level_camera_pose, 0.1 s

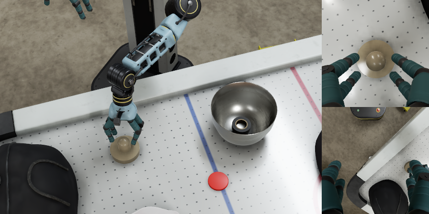R -336 1110 1205, 0 100 0, 87 0 -49, 112, tips 19 -66 131, 19 66 131, -19 66 131, -19 -66 131. L -187 1420 927, -5 94 -34, -99 0 16, 53, tips 18 35 131, 19 -35 131, -19 -35 131, -19 35 131. Camera 2264, -4 81 59, 100 5 0
R416777551500600500587500451112t500500500i500500500m500500500r500500500 L453855482495594466401500516053t500500500i500500500m500500500r500500500

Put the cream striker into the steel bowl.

L453860480495594466401500516045t500495500i500505500m500505500r500495500
